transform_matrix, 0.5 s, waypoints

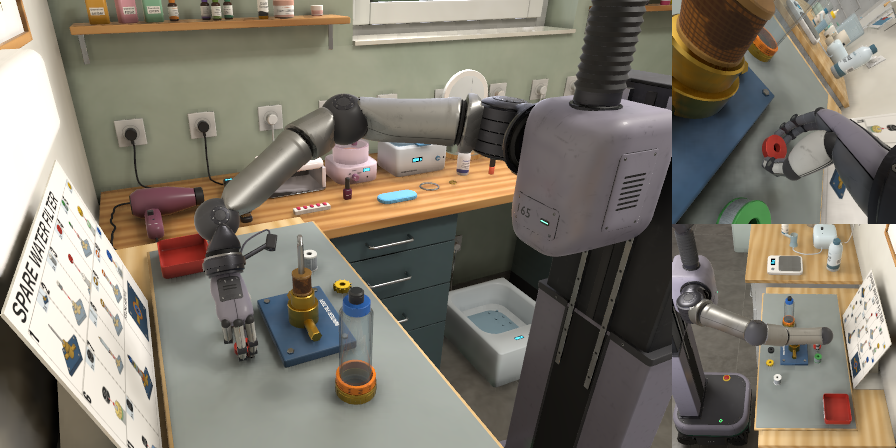R 568 -104 24, 0 0 -100, 6 100 0, 29, tips 13 17 104, 20 59 105, 5 59 105, -9 36 47. Base. Camera 652 501 533, -33 -83 -45, -93 37 -1
matrix: -0.998 0.065 0.001 0.568 0.065 0.998 0.002 -0.104 0.000 0.002 -1.000 0.024; gripper: 0.029; thumb: 0.013 0.017 0.104; index: 0.020 0.059 0.105; middle: 0.005 0.059 0.105; ring: -0.009 0.036 0.047
base: 0.000 0.000 0.000

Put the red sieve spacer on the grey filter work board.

matrix: -0.998 0.065 0.001 0.568 0.065 0.998 0.003 -0.105 -0.001 0.003 -1.000 0.024; gripper: 0.050; thumb: 0.013 0.002 0.104; index: 0.020 0.074 0.105; middle: 0.005 0.073 0.105; ring: -0.009 0.035 0.051
